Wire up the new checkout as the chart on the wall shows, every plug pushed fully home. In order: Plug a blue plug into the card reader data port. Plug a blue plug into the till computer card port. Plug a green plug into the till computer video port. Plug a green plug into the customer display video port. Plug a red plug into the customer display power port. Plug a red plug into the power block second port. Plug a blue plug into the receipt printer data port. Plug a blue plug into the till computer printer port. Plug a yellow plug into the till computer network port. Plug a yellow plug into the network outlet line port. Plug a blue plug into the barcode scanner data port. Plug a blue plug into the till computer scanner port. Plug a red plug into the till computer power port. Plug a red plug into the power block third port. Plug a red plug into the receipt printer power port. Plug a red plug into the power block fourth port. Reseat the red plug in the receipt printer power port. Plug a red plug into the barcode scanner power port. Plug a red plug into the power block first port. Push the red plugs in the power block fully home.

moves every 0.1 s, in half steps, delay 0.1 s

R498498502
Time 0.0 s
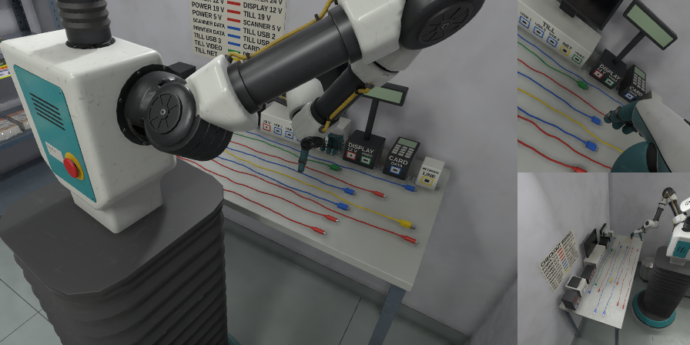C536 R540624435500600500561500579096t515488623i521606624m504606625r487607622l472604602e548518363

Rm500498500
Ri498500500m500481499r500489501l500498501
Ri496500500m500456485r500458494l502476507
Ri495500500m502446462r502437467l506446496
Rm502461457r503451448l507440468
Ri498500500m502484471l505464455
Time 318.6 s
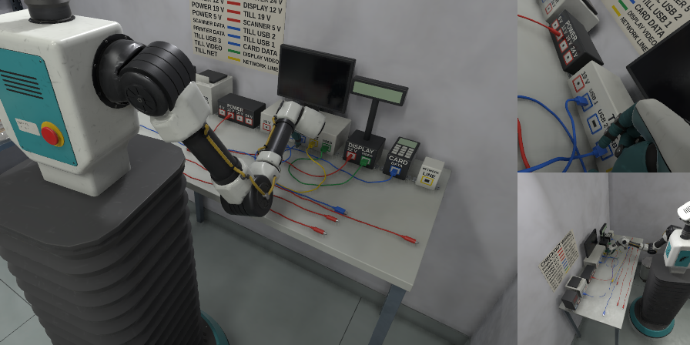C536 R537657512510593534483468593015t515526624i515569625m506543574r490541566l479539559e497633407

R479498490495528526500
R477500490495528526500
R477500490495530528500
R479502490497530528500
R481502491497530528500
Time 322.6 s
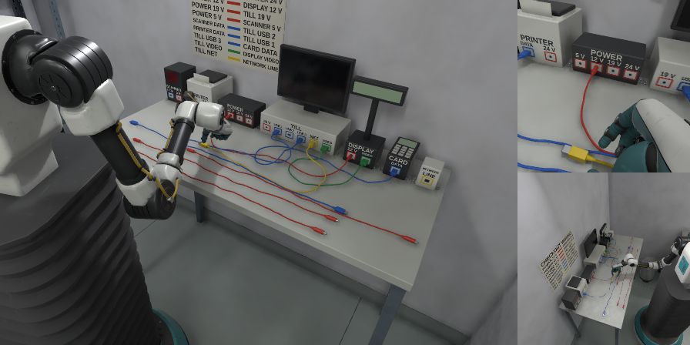C536 R464661519459587529558500581015t515526624i515569625m506543574r490541566l479539559e441640412

R486518522
R479538541
R476544543500498500500
R485534530
R489526516
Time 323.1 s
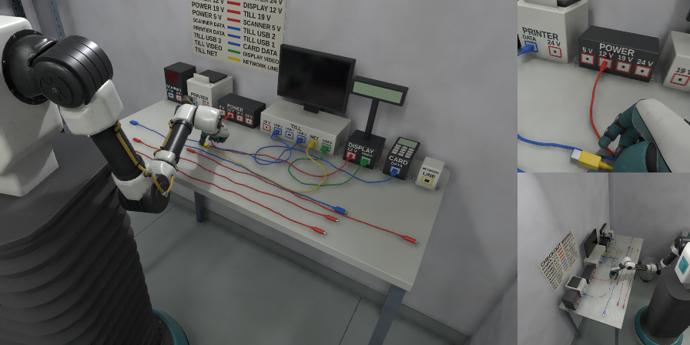C536 R460668526459586529557500582015t515526624i515569625m506543574r490541566l479539559e437640417

R493520507t500505500i500496500
R494514501
R496506499i500496500
R498502500t499503500i500496500
Rt499503500i500496500
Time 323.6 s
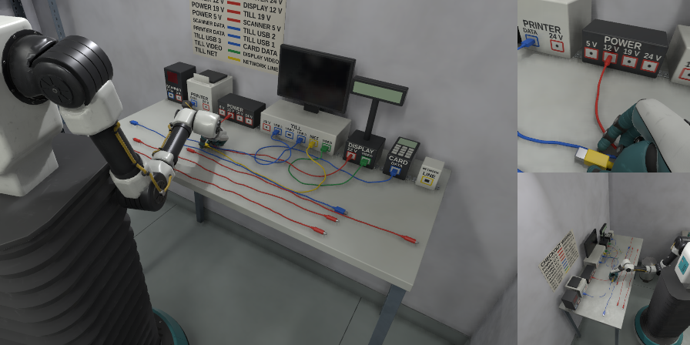C536 R459672527459586529557500582008t516530624i516564625m506543574r490541566l479539559e435639419

Rt499504500i500495500
Rt499504500i500495500
Rt499505500i500495500
R498502500t499500500i501494500
Rt499506498i501495498
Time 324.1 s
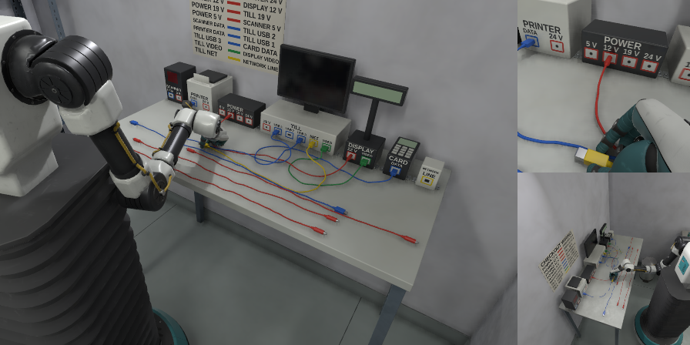C536 R460672527459586529557500582004t516532625i516559626m506543574r490541566l479539559e435639419

Rt500513496i502488496m500500498r500500498l500500498
Rt500520494i503482493m500500497r500500497l501500497
Rt500521493i503481493
Rm500500497r500500497l501501497
Rm500500497r500500497
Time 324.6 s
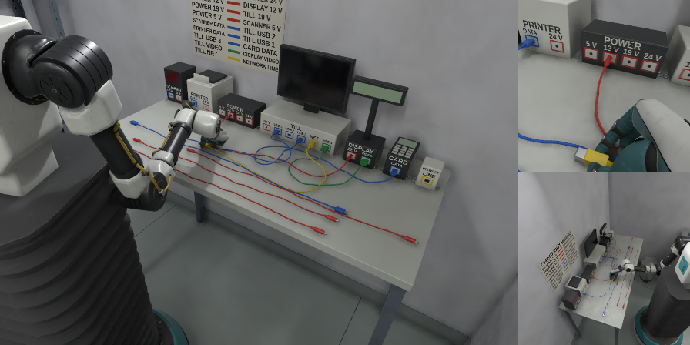C536 R459672527459586529557500582002t516533625i516558626m506544571r490541563l479539557e435639419

Rm500500497l500500498
R498490498m500500497r500500497l500500498
R501468496498502500500
R516452489500508500500t501517495i503484494m500500497r499501497l500501498
R541450473500518500500t501512497i502489496l500501498
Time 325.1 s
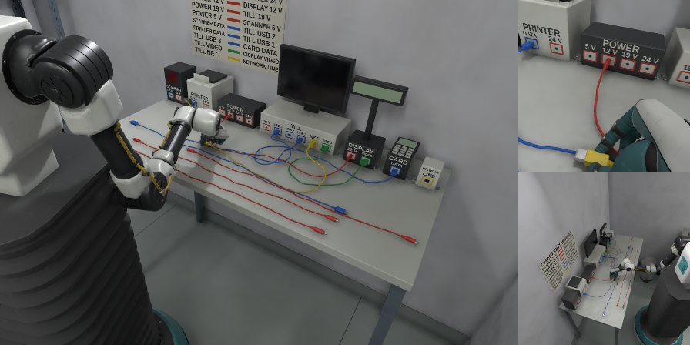C536 R460669527459587529558500581002t515534625i516558626m506544567r491541559l479540553e435639419

R565460455500528498500t501510498i502490497m501500497
R579466445500536498500r500501499l500501499
R583472442500538500500t501511497m500501498r500502499
R585476442500538500500t501513496i502487496
R585480444500538498500t501511496i501489496
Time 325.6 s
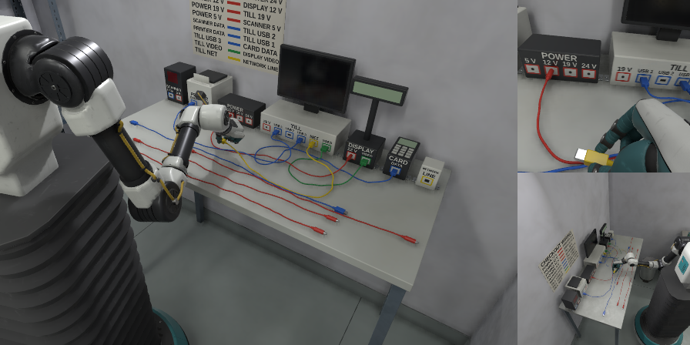C536 R479660515469587539578500562003t515533625i516558626m507545564r490543556l478541551e445639409

R585486446500538498500t501511497
R585490444500538498500t501510497
R585494444500538500500i502490497
R587496444500538500500
R587496444498540498500
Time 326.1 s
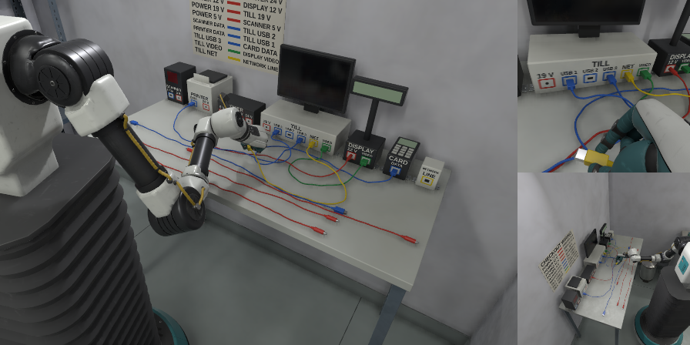C536 R504658499486586548595499530003t515533625i516558626m506545563r490543556l478542551e463632392

R587498444498540498500
R585498444500538498500t501511497i501489496
R585496444500538498500t501510497
R587496444500538498500i501490497
R585496446500538500500t501511497i502489497
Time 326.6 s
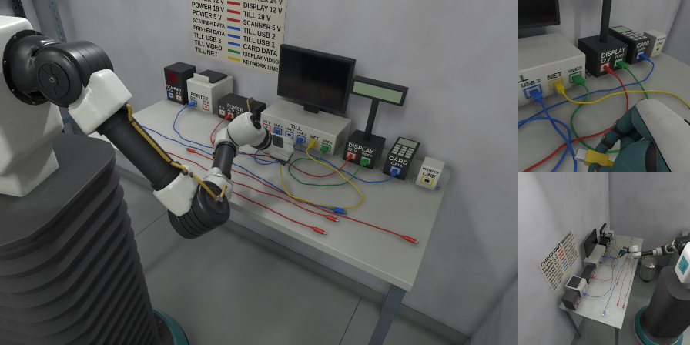C536 R525658486502587550600498500003t515533625i516558626m506545563r490543556l478542551e474624385

R582498448500538500500i502490497
R580498449498536498500t501510497
R577496453498534498500
R573496454500534498500t500511497i501489496
R571496456500532500500
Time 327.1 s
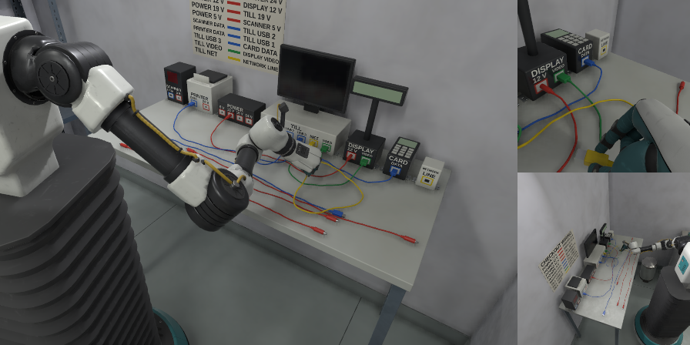C536 R547658473518587547595498469003t515533625i516558626m506545563r490543556l478542551e483614383

R573496454500532500500i501490497
R573496456500532498500t501511497
R557496463500526498500
R528496481498514500500i502489496
Rt501510497
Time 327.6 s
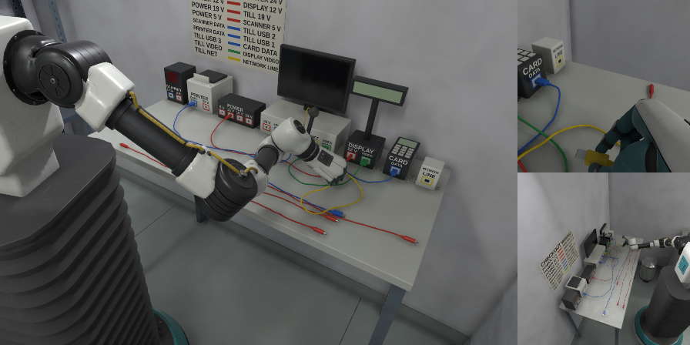C536 R564658462529586542584498446003t515533625i516558626m506545563r490543556l478542551e487610386

hold
R496496501500500498500i502490497
hold
R498498500
hold
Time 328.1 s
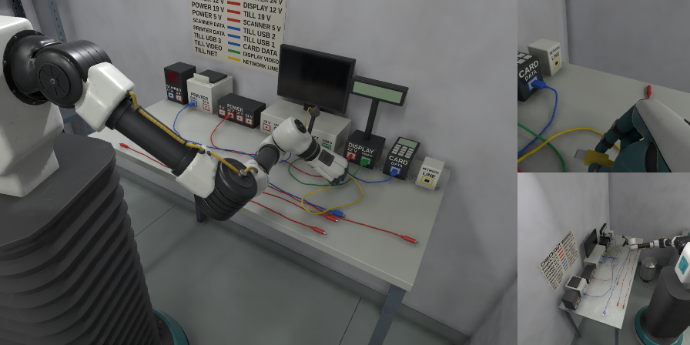C536 R564658462530586541584497445003t515533625i517558626m506545563r490543556l478542551e487611386

hold
B500496500
B501489500
B503481500
B504474500
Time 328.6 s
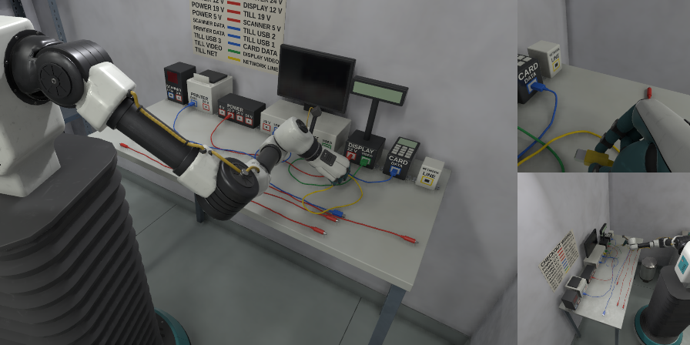C536 R568657461530586541584497445003t515533625i517558626m506545563r490543556l478542551e492611386

B505467500
B505461500
B506457500
B506454500
B506452500
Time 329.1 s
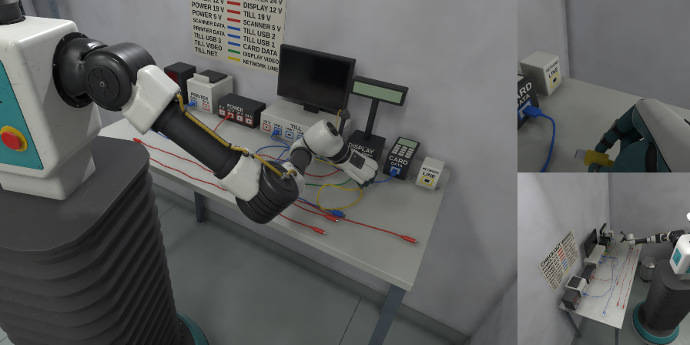C536 R587658460530586541584497445003t515533625i517558626m506545563r490543556l478542551e508611385

B507450501
B507451501
B506453500
B506456500
B506461500
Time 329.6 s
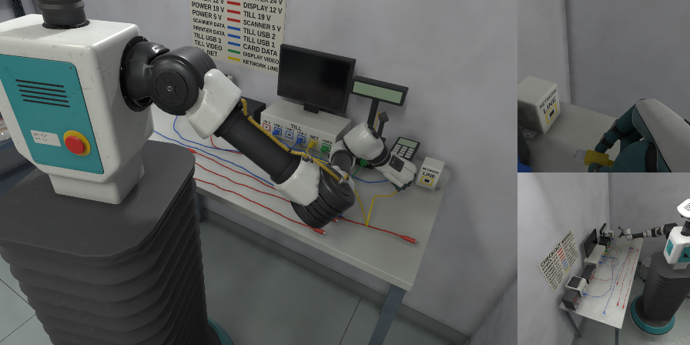C536 R613658458530586541584497445003t515533625i517558626m506545563r490543556l478542551e533611382

B505467500
B503473500
B502480500
B502489500
hold
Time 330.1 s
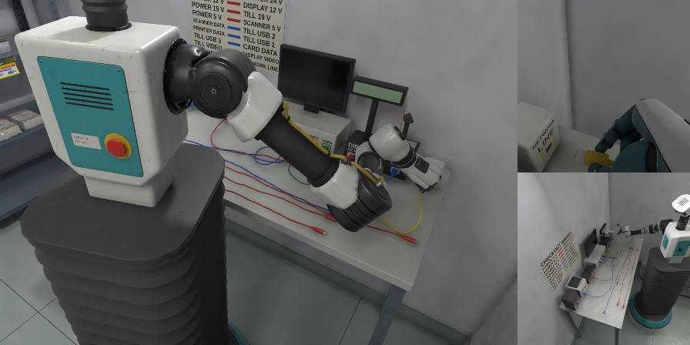C536 R628658457530586541584497445003t515533625i517558626m506545563r490543556l478542551e550610381

hold
hold
hold
hold
hold
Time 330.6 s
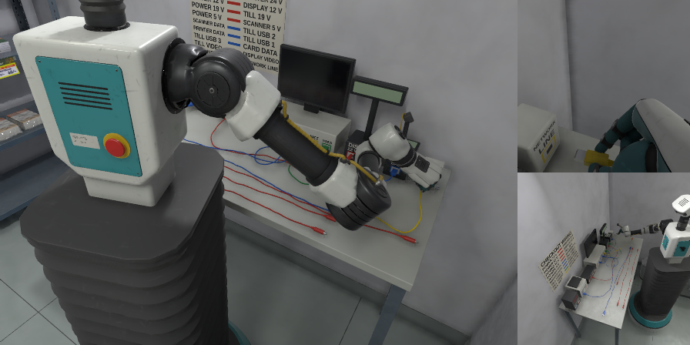C536 R628657457530586541584497445003t515533625i517558626m506545563r490543556l478542551e551610381

Rt502510498i501490497
hold
hold
hold
hold
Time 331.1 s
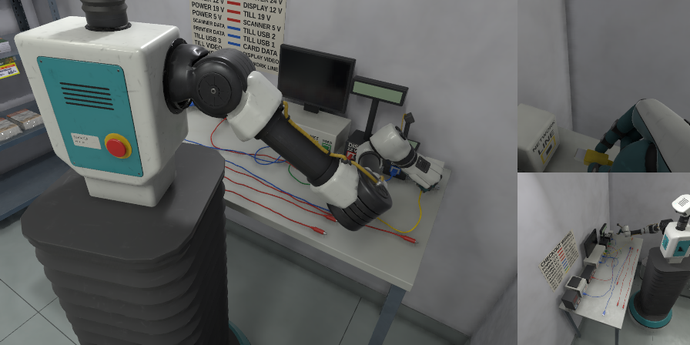C536 R628658457530586541584497445003t516533625i516559626m506545563r490543556l478542551e551611381

R512516512502504500500
R526534525506506501500
R527540533506506503500t501511497i501489496
R521530530504504501500t501512496i501487495
R514518525t501514495i502485495
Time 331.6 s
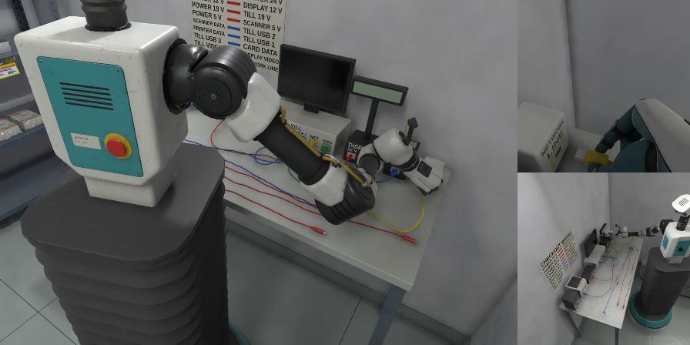C536 R633665462530585543582500442003t516533625i516558626m506545563r490543556l478542551e546618394

R509508518t502516494i503484494
R505500509t501514495i502486495
R500498502t501509498i502490497
hold
hold
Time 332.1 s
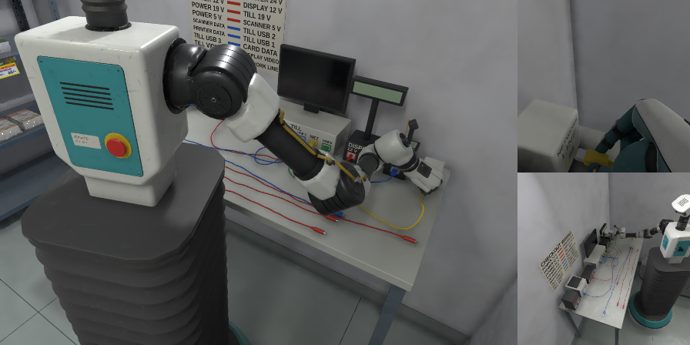C536 R635667465530585543582500442003t516533625i516558626m506545563r490543556l478542551e545619399

hold
R500494502
R503494507498500500500
R503494509
R501496508
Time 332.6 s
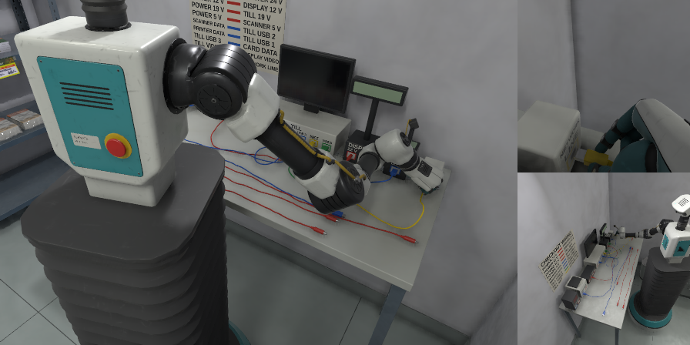C536 R636666465530585542582500442003t516533625i516558626m506545563r490543556l478542551e545619400

R501496506
hold
R500496502
hold
hold
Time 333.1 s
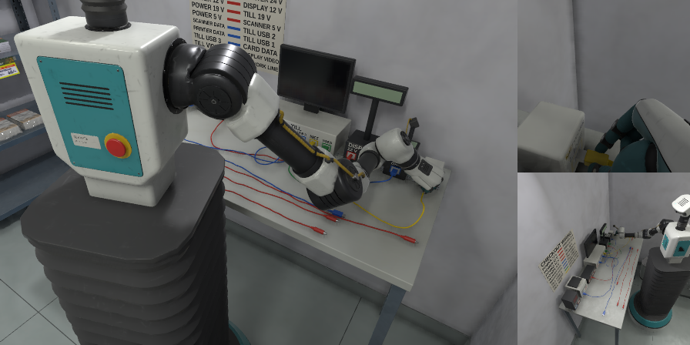C536 R636666466530586542582500442003t515533625i516558626m506545563r490543556l478542551e545619402

hold
R497496504502506500500t502515495i502486495m500500501r500500501l500500501
R499496508504510501500t502521492i503479491
R500496510502512500500t503526490i504474489
R500496510500512500500t504528488i505471486m500500499r500500499l500500499
R502494511t506531486i507468484
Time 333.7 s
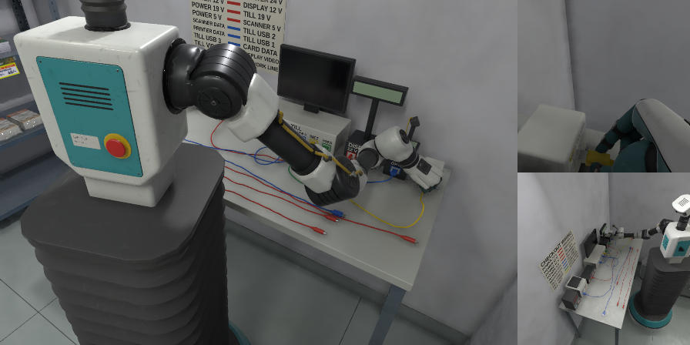C536 R636666467533585541577501436002t513535624i516558626m506545564r490543557l478542552e544619407

R502494511t507533484i507465481
R503494509
hold
R501498508i507466482
R498504510
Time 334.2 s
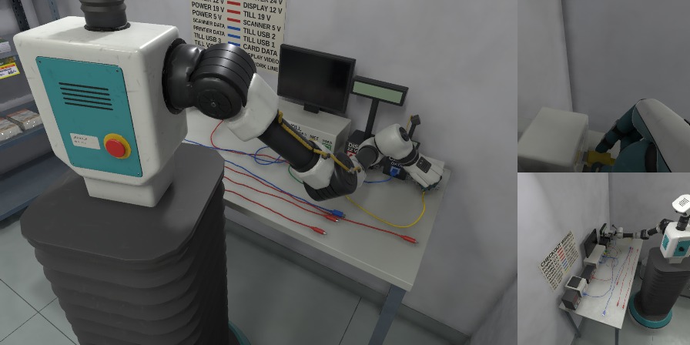C536 R637666468533585540576501435001t512536624i516558626m506545563r490543556l478542551e544618409

R498504510
hold
R500496510
R500490510
R500490510t509532485
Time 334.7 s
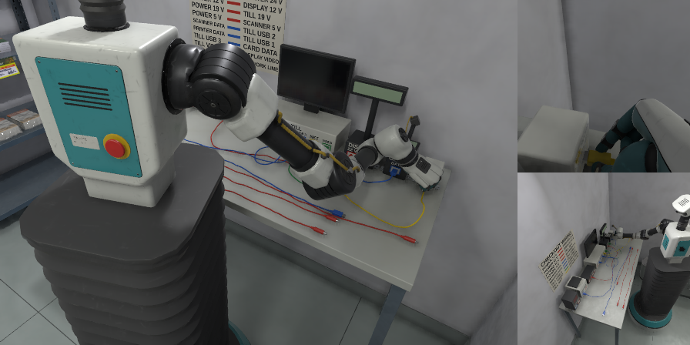C536 R637667468534585540576501435001t512536624i516559626m506545563r490543556l478542551e543619410

hold
R500498510
R500504512
R502504513
R502502513
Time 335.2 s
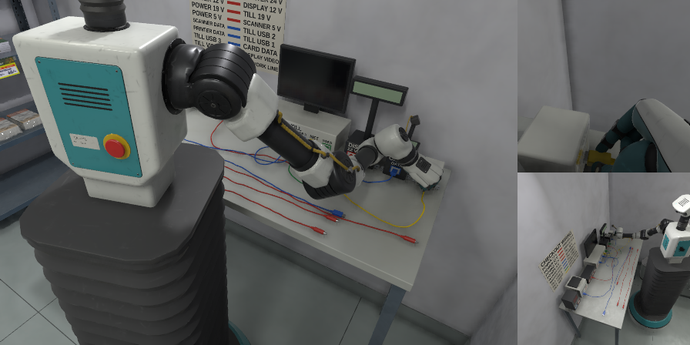C536 R637667468534585540576500435001t512536624i516559626m506545563r490543556l478542551e543618411

R504498513
R504496513
Rt511532485
R502496513
hold
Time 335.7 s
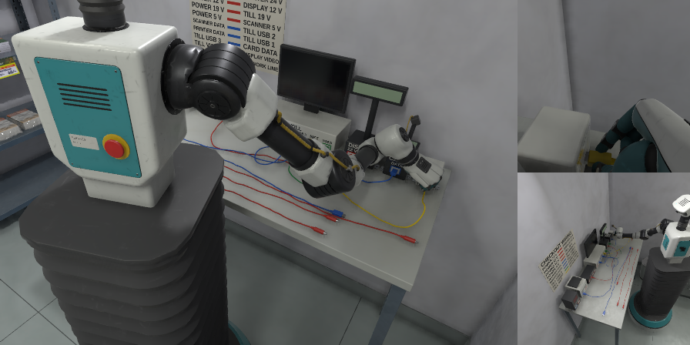C536 R637666469533585540576501435001t512536624i516559626m506545563r490543556l478542551e543618411

hold
R499494508495510503500
R493492505489518506500
R493492505491516505500
hold
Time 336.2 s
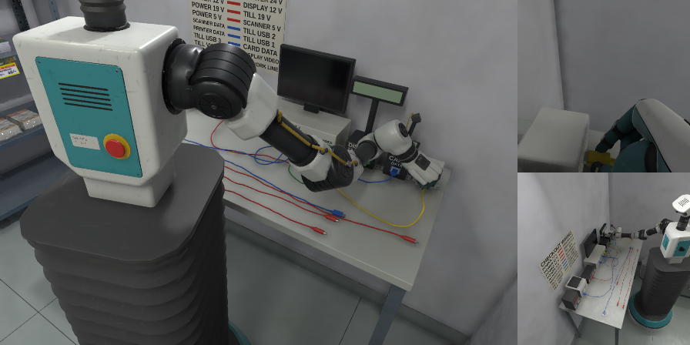C536 R637666469534588533571500429001t514536624i516559626m506545563r490543556l478542551e543617415

R499496504500502500500
R499494504500502500500
R501494508
R502492511500504500500
R502490511
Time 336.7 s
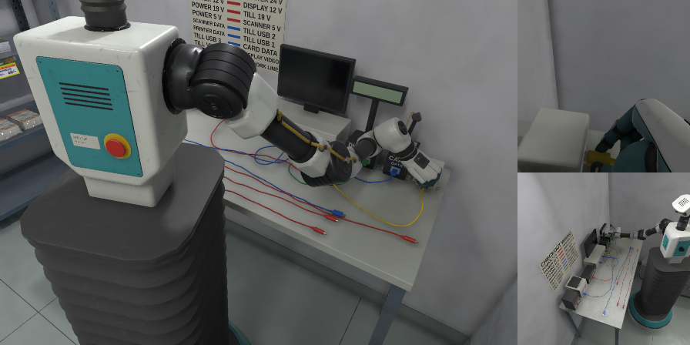C536 R637666469534589531568499427001t513536624i516559626m506545563r490543556l478542551e542616419

Rt511532485
R502496511
R502500511
R502502511
Rt513532485
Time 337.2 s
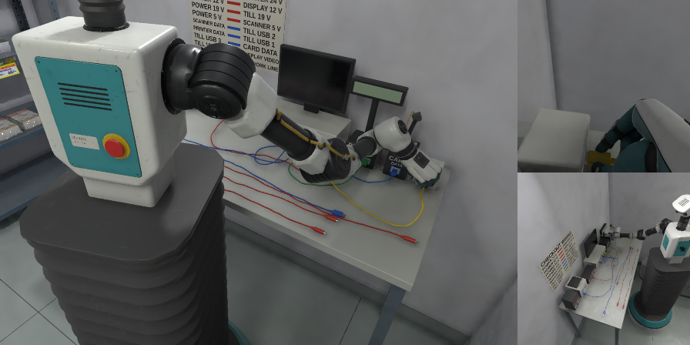C536 R637666469534589531568499427001t512536624i516559626m506545563r490543556l478542551e542616421

R504496511
R502490511
R503488509
R503490509
R502496511
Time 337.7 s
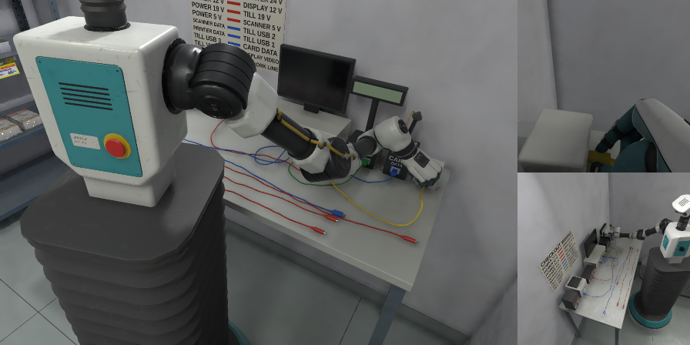C536 R637666470534589531568499427001t513536624i516558626m506545563r490543556l478542551e542615421

R502500511
R502502511
R504500511
R504496511
R504494513
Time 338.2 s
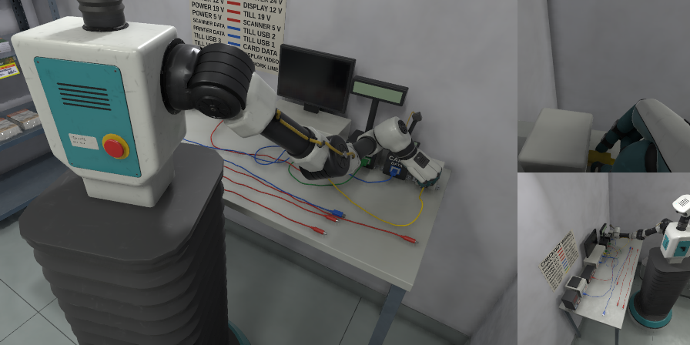C536 R637666470534589531568499427001t513536624i516559626m506545563r490543556l478542551e542615422

hold
R504494513
hold
hold
R499496504t514532485
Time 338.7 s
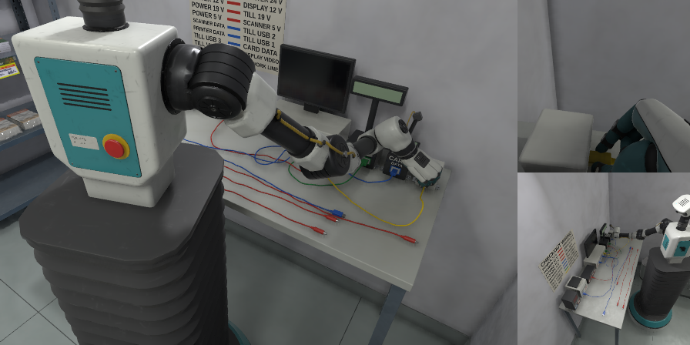C536 R638666470534589530568499427001t512536624i516559626m506545563r490543556l478542551e542615422

R496496497t511525490i505473488
R496496497t503509498i501490497
R496496499t499499500i500501500
Rt499497500i499503500
Rt500496499i500504499
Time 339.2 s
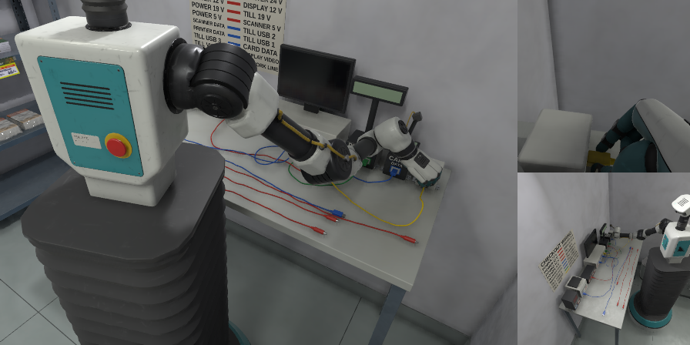C536 R637666470534589531568499427005t512533624i515561627m506545563r490543556l478542551e542616420

Rt501492500i499507499m500498503r500499502l501499504
Rt502495500m500499503r500498506l501499503
Ri500503500m500499507r500499504l501498506
Ri500499500m500501505l500500503
Rt501500500m500500503r500500502l500500503
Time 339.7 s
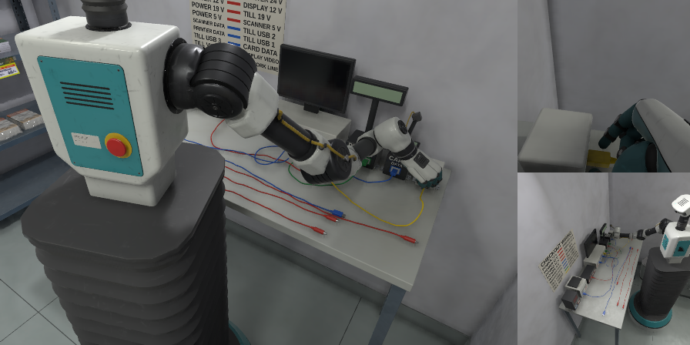C536 R637666470534589531568499427013t514528624i515568626m506543569r490541561l478540556e542616420

R496492497m500500502l500500502
R495476493m500500502r500500502
R490460488t500497501i500502500m500500502r500500502
R471454483500492500500m500500502r500500502l501500501
R449460477500484500500t500498500m500500502r500500502
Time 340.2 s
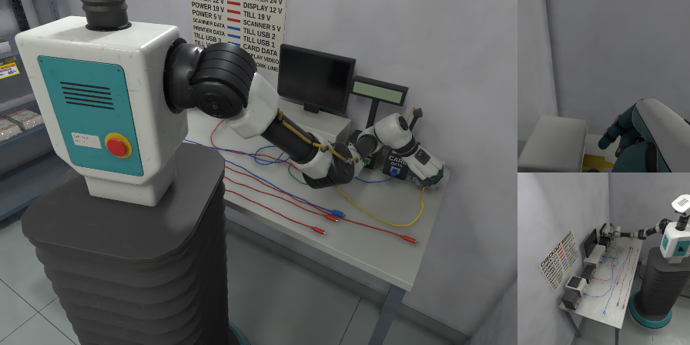C536 R636662468534589531568499427015t514526625i515568626m507543572r490541564l478540558e543616416

R427472477500476500500m500500502
R410484482502468500500r500499501
R400492488502462500500r500499501l500499500
R396494490502460500500
R396494490502460502500
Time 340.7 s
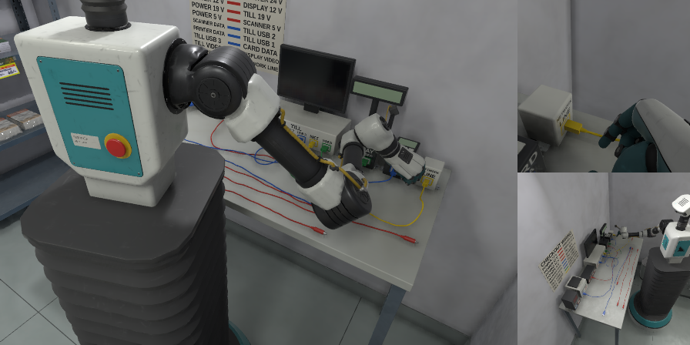C536 R615657464526588540584499447016t514525624i515569626m507543574r490540566l479539559e546618389

R398496490502460502500
R398498492502460502500
R396500492502458502500
R396500492500458502500
R398500492500460500500
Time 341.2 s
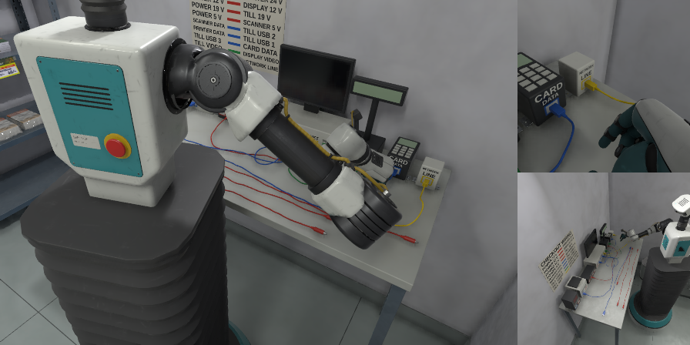C536 R589657462510588547598500479016t514525624i515569626m507543574r490540566l479539559e550606366

R399500494502460500500
R399500494502460502500
R399502494502460502500
R401506495502462500500
R403510495502464500500
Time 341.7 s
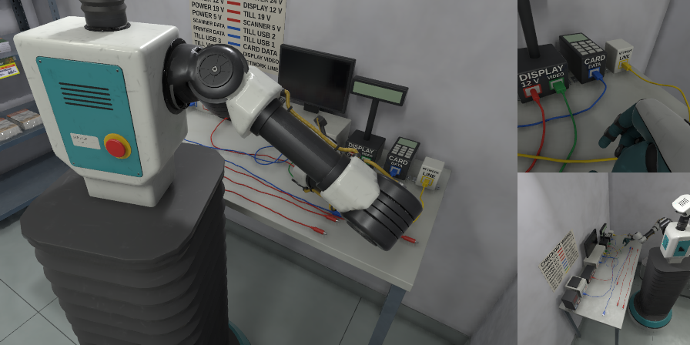C536 R564657459494587548599500513016t514525624i515569626m507543574r490540566l479539559e551596356

R405512495502464500500
R407512498500464500500
R411514496500464500500
R435510501502474502500
hold
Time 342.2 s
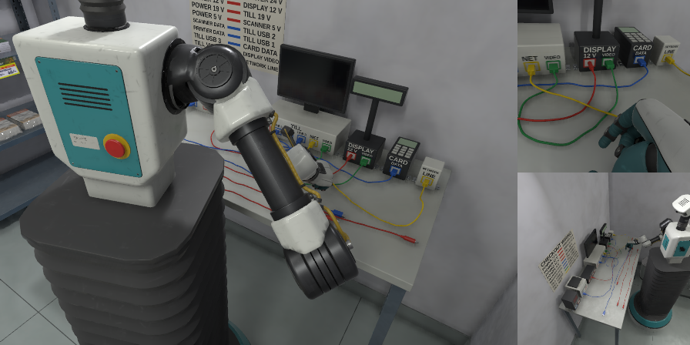C536 R539660457479587545590500543016t514525624i515569626m507543574r490540566l479539559e525614345

R493500503500496500500
hold
hold
hold
hold
R495500505
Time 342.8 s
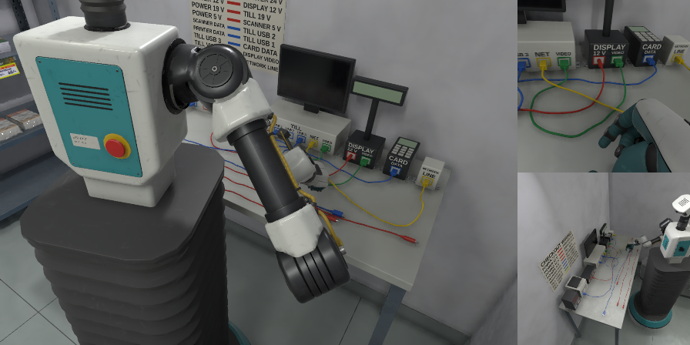C536 R538661457478587545589500545016t514525624i515569626m507543574r490540566l479539559e525614344

R495500507
hold
hold
hold
B500501501
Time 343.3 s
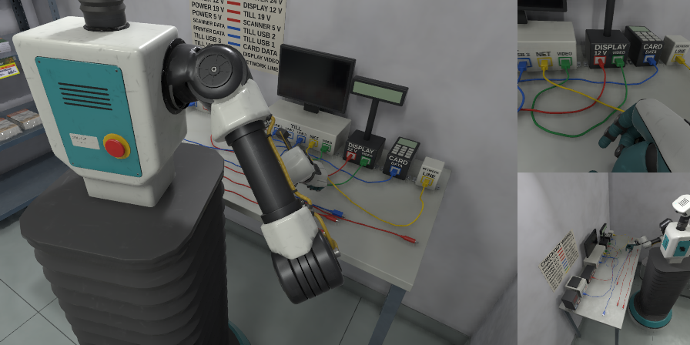C536 R538661458478587545589500545016t514525624i515569626m507543574r490540566l479539559e523615345

B503505503
B507511508
B511519513
B516526519
B520533523
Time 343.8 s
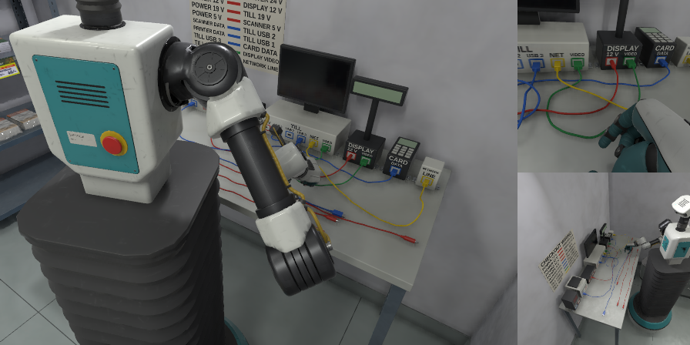C536 R532661465476586544588500548016t514525624i515569626m507543574r490540566l479539559e520616350

B523540528
B526546532
B529550535
B531555538
B533558541
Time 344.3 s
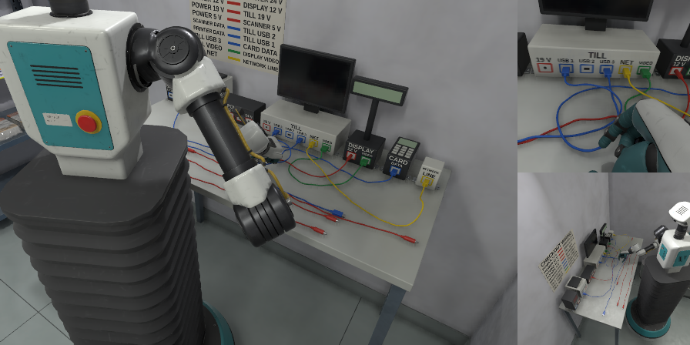C536 R500661496471587541581500559016t514525624i515569626m507543574r490540566l479539559e502616382

B534560542
B535563543
B535564544
B535563544
B535562543
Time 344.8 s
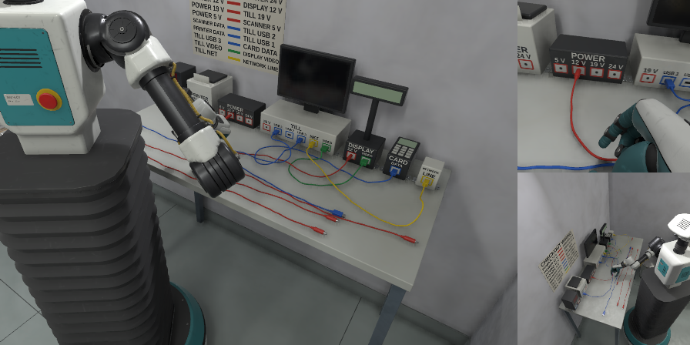C536 R459661525466587536572500570016t514525624i515569626m507543574r490540566l479539559e481616409

B533559541
B532557540
B530552537
B527548534
B524543530
